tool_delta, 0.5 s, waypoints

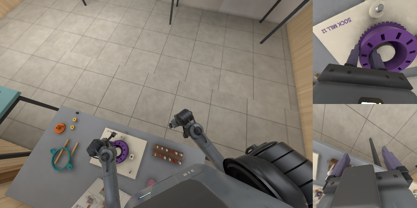R 143 732 111, 0 100 0, 92 0 40, 94. L -318 805 -35, 0 100 0, 67 0 -74, 33. Base. Head -23 71. Camera 854, 0 94 33, 100 0 0

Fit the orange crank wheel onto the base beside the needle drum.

R500500500 L434492454505502484500 B500500500
